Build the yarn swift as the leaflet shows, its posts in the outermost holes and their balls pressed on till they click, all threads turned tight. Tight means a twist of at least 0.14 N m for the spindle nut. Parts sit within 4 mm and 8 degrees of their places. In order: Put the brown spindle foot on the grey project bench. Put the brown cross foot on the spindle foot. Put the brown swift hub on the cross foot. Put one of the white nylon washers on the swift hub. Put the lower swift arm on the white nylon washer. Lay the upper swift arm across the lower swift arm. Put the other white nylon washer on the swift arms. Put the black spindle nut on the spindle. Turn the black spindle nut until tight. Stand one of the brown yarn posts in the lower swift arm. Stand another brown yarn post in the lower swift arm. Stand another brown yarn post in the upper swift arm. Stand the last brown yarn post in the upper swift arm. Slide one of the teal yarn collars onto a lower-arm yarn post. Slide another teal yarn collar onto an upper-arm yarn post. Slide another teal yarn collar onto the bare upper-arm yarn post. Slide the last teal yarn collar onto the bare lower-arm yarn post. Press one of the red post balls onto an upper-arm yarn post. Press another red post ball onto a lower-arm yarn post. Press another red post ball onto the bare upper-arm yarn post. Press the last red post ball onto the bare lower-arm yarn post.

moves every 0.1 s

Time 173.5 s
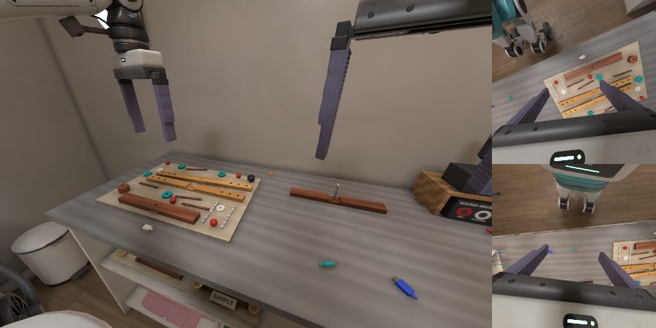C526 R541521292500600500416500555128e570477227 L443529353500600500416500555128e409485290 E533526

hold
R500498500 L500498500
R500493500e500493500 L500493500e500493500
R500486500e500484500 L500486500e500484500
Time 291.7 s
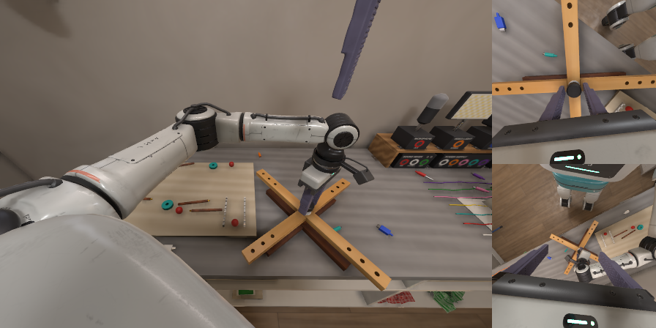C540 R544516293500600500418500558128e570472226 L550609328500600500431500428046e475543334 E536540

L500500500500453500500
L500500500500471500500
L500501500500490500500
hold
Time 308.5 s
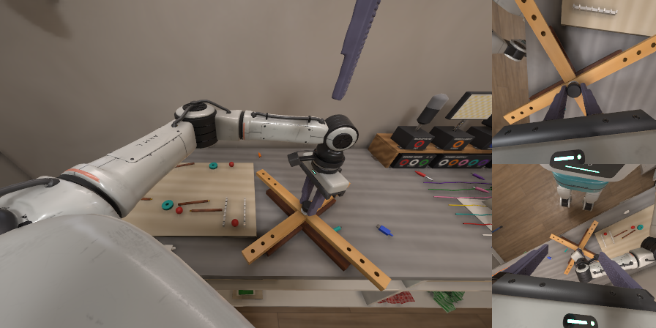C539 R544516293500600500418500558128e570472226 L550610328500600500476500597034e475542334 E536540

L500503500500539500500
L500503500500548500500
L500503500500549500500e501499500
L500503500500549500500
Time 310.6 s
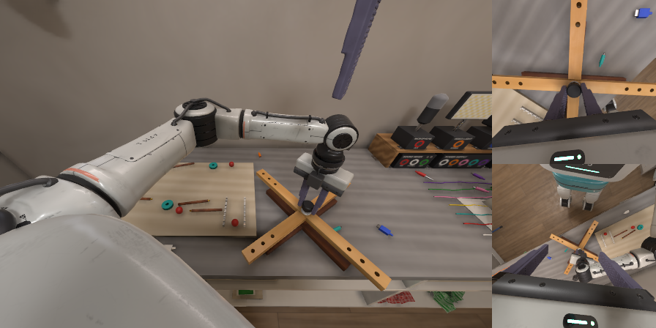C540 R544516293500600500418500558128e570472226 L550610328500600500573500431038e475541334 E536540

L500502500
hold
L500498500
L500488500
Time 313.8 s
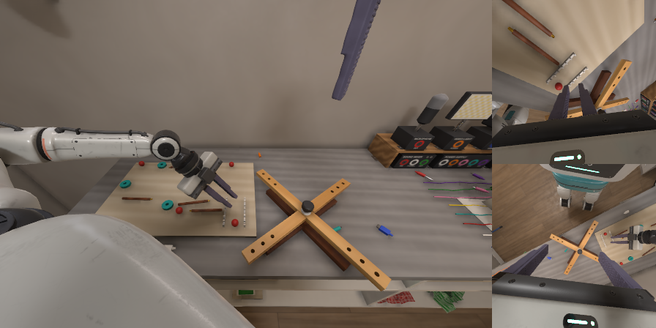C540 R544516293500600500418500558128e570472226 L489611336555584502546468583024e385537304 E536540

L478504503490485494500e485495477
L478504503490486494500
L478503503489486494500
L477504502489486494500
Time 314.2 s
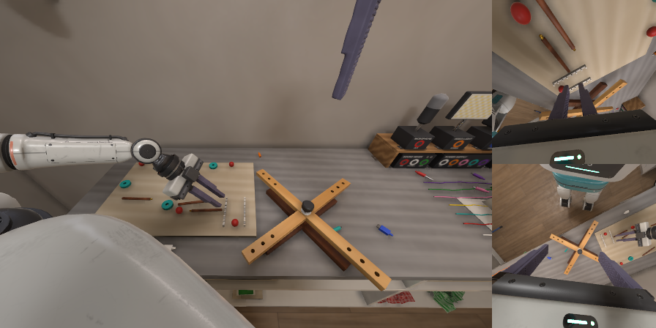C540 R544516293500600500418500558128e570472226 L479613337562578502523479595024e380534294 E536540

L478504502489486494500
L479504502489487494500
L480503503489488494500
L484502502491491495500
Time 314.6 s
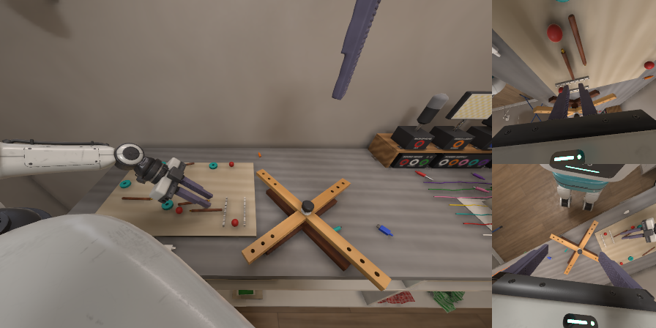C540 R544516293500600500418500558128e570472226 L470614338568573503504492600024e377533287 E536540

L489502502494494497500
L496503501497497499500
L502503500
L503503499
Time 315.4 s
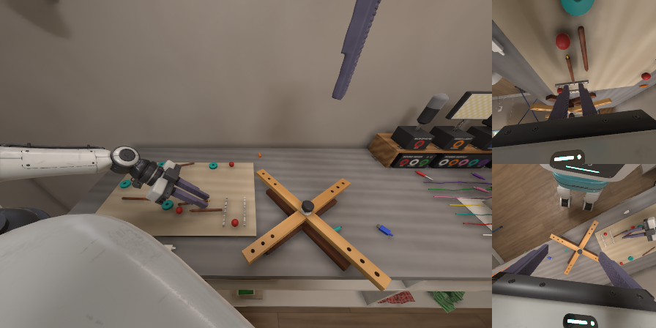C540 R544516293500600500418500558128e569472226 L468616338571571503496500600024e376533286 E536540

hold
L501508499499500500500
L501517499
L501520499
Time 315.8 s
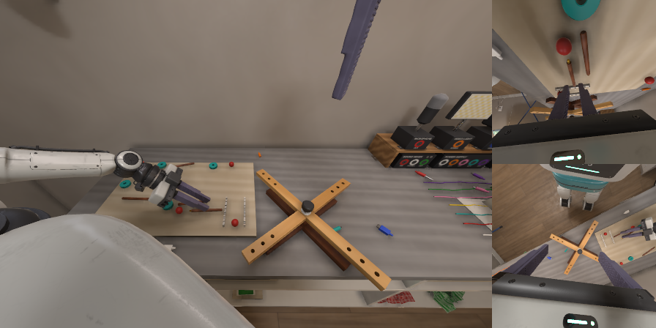C540 R544516293500600500418500558128e569472226 L468619338571571502496501600024e377534288 E536540

L500519499
L500515500
L500510501
L500505500
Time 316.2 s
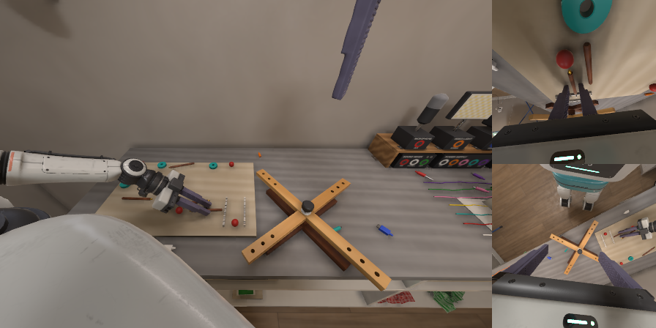C540 R544516293500600500418500558128e569472226 L468626338571571502496501600023e378535291 E536540

hold
L500501500
L500501500500500500476
hold
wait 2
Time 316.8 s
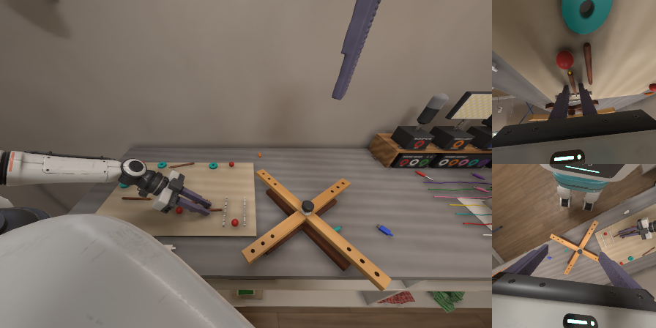C540 R544516293500600500418500558128e569472226 L468626338571571502496500600024e378535291 E536540

hold
hold
hold
hold
L501488499
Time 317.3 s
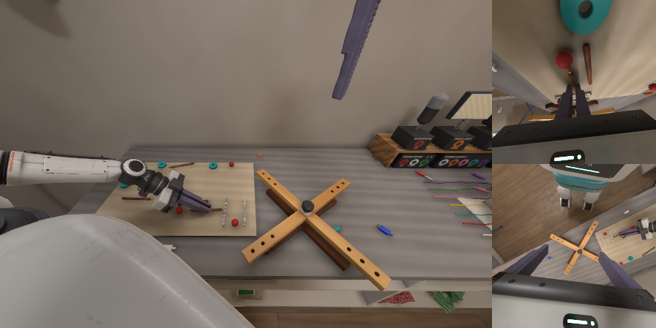C540 R544516293500600500418500558128e569472226 L468626338571571503496500600008e378535291 E536540

L503477499501500502500
L512474499504502508500
L522476499506503513500
L527478499507504516500
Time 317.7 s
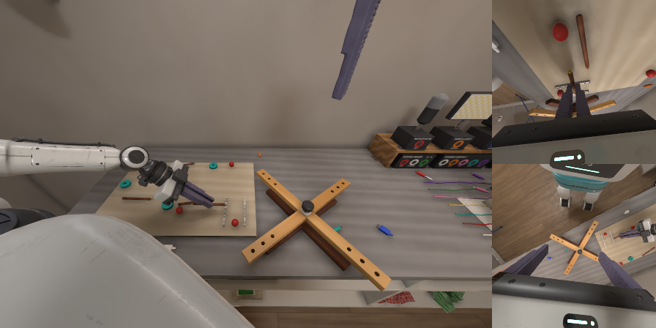C539 R544516293500600500418500558128e570472226 L473616338562578505499495600008e378531291 E536540

L526480499508504517500
L524481499509504517500
L522482497508504516500
L521484495507504517500
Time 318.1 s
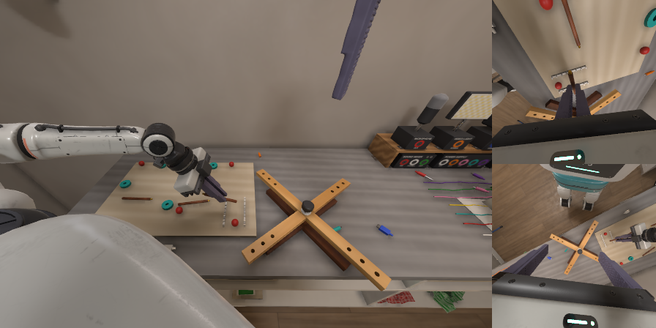C540 R544516293500600500418500558128e569472226 L484607336541590512509483598008e386536305 E536540

L520485493507504517500
L518487491507504517500
L517488489506504518500e557511545
L516490487505504518500
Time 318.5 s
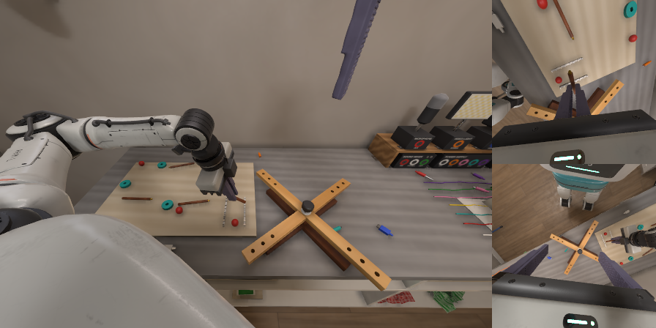C540 R544516293500600500418500558128e569472226 L493601332517597519520477595008e406543325 E536540

L515491485505505518500
L513492483505505519500
L513492482505505519500e568486520
L512494480504505518500e566475512
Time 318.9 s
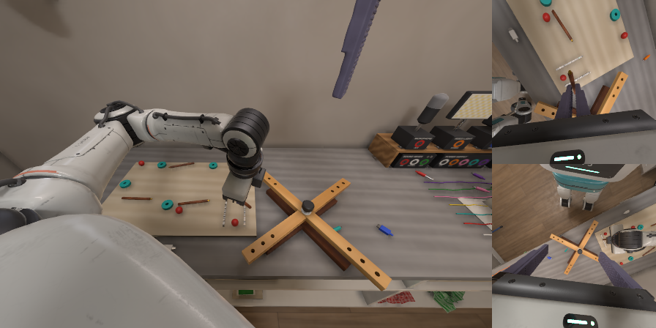C540 R544516292500600500418500558128e569472226 L499597325492596527534477591008e436542337 E536540

L511496478503505518500e564473504
L510498476502505518500e563472497
L509498475502505518500e561473491
L508499473502505518500e560476485
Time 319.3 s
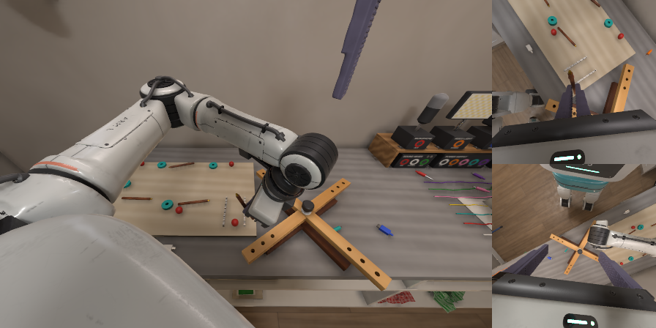C540 R544516293500600500418500558128e569472226 L503596317470590532544483588008e464529336 E536540

L507501471502504518500e559477479
L506503470502504518500e558482473
L505503471501504517500e552486470
L504503477500502513500e539489473
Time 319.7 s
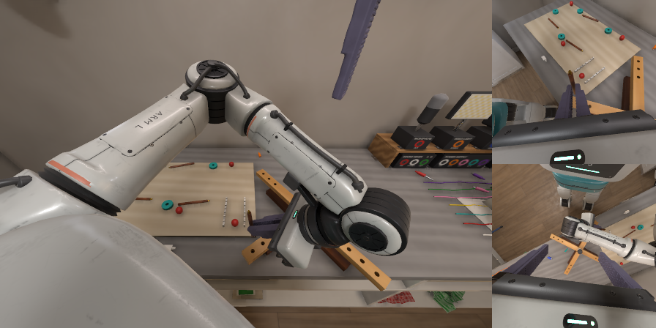C540 R544516293500600500418500558128e569472226 L506596304449577538553494584008e490521325 E536540

L502503484500501509500e526491479
L500504492e513493488
L499506498e504494495
L498506500e501494497
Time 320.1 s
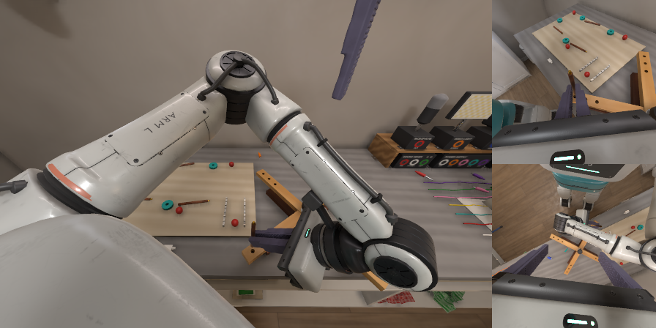C540 R544516293500600500418500558128e569472226 L506598298441571539555500584008e497518319 E536540

L498504500e501494497
L499503501e501493496
Le502493495
L500501500e502493495
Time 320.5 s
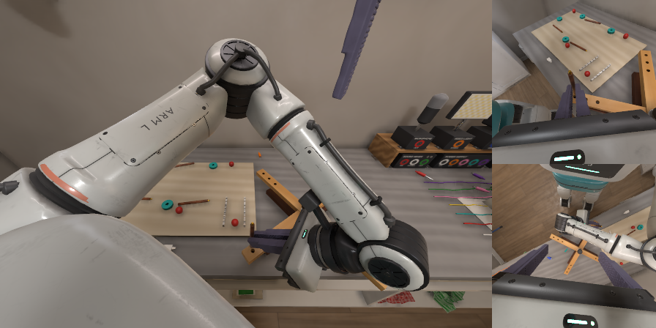C540 R544516293500600500418500558128e569472226 L506600299441571539555500584008e498515317 E536540

Le502493495
hold
hold
L500502499
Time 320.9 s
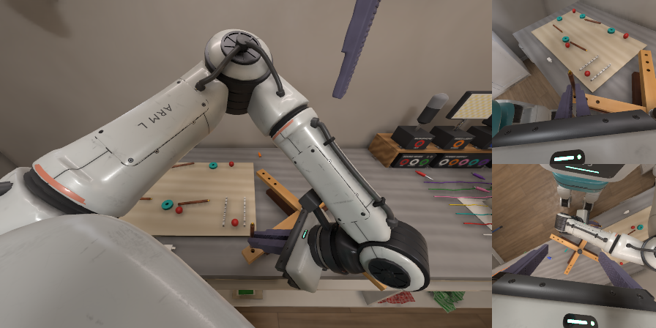C540 R544515293500600500418500558128e569472226 L506600298441571539555500584008e498513316 E536540

L501504497
L502505496500500501500
L502505496
L501505498
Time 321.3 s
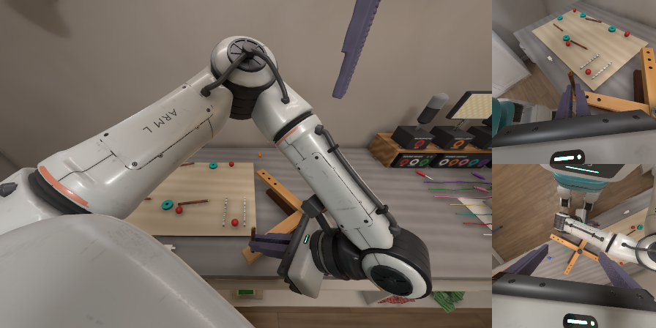C540 R544515293500600500418500558128e569472226 L506601297440570539555500584008e500515315 E536540

L500505500
L500504500
L501503501
L501502501
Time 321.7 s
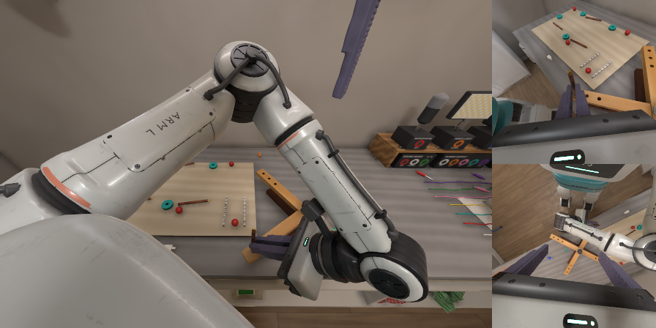C540 R544515293500600500418500558128e569472226 L507603297441570539555500584008e501516315 E536540

L501502500
hold
L500502499
L499503499
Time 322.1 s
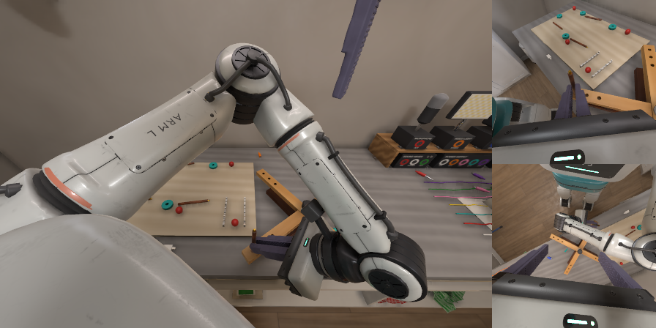C540 R544515293500600500418500558128e569472226 L507604297440570539555500584008e501516315 E536540

L499503500
hold
hold
hold
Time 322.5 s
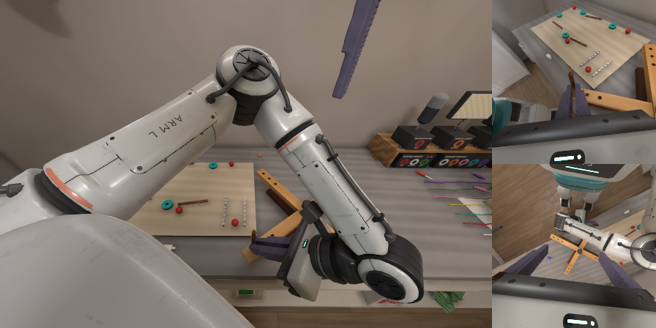C540 R544515293500600500418500558128e569472226 L507605297441571539555500584008e501517315 E536540

L500496500
L500492500
L500490500
L500490500
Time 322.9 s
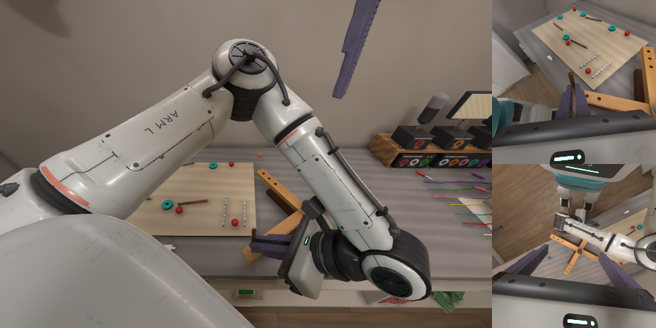C540 R544515293500600500418500558128e569472226 L507601297441571539555500584008e500515315 E536540

L501491499
L502492499
L501495500
hold
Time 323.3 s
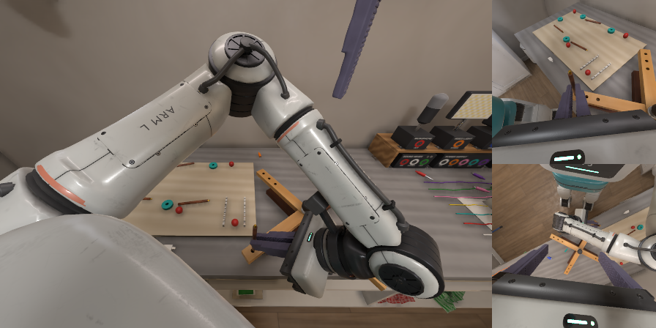C540 R544515293500600500418500558128e569472226 L507599297441571539555500584008e499513315 E536540

L499502500
L499504500
L499504500
hold
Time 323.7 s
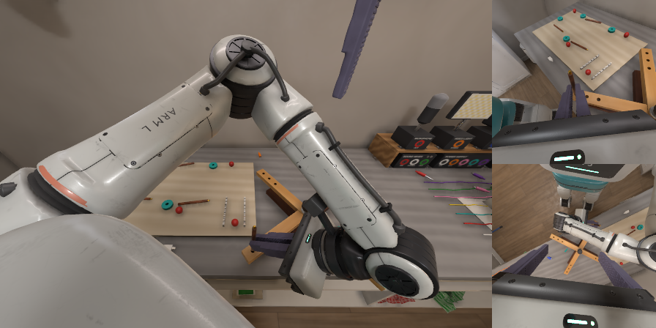C540 R544515293500600500418500558128e569472226 L507600297440570539555500584008e500514315 E536540

hold
hold
L500503500
L499506500500500499500e501500499
L499507500
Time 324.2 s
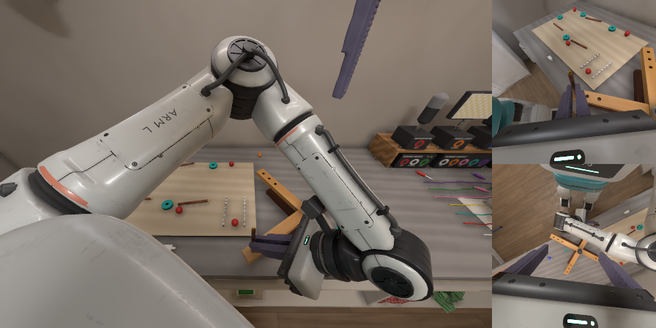C540 R544515293500600500418500558128e569472226 L506601297441571539555500584008e500514315 E536540

L500506501
L501505501
L501503501
L501502501
